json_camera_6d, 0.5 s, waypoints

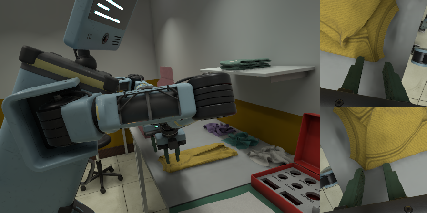R 51 214 822, 11 91 40, 97 -18 15, 31. L -1 194 939, 19 98 9, -95 20 -25, 31. Base. Camera 466, -10 -97 -24
{"right": {"position": [0.051, 0.214, 0.822], "rotation": [-0.209, -0.371, 0.905, 0.972, -0.184, 0.148], "gripper": 0.031}, "left": {"position": [-0.001, 0.194, 0.939], "rotation": [0.266, 0.035, -0.963, -0.945, 0.205, -0.253], "gripper": 0.031}, "base": [0.000, 0.000, 0.000]}

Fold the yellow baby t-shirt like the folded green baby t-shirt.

{"right": {"position": [0.039, 0.220, 0.821], "rotation": [-0.283, -0.358, 0.890, 0.955, -0.195, 0.225], "gripper": 0.031}, "left": {"position": [-0.004, 0.196, 0.938], "rotation": [0.266, 0.037, -0.963, -0.946, 0.204, -0.253], "gripper": 0.031}, "base": [0.000, 0.000, 0.000]}
